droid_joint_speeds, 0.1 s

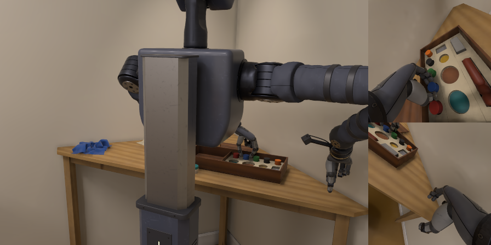R joints 75 113 -120 135 21 -29 60, 291 -408 92, 0 0 -100, 100 0 0, 71, tips 15 4 124, 24 90 125, 6 90 125, -10 41 66, -21 39 60. L joints 47 9 -52 68 61 -65 -38, 573 -38 50, 0 1 -100, -25 97 1, 28, tips 15 -25 125, 24 -68 126, 7 -68 125, -10 -42 62, -22 -40 57. Torso joints 748. Base. Camera -849 -402 550, 87 42 -24, 44 -90 1

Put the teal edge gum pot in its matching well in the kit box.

[0.00, 0.00, 0.00, 0.00, 0.00, 0.00, 0.00, 0.27, 0.000, 0.000, 0.000, 0.000, 0.000, 0.000, 0.000, 0.000, 0.000, 0.000, 0.000, 0.000, 0.000, 0.000, 0.000, 0.00, 0.00, 0.00, 0.00, 0.00, 0.00, 0.00, 0.72, 0.000, 0.000, 0.000, 0.000, 0.000, 0.000, 0.000, 0.000, 0.000, 0.000, 0.000, 0.000, 0.000, 0.000, 0.000, 0.000, 0.000, 0.000, 0.00]
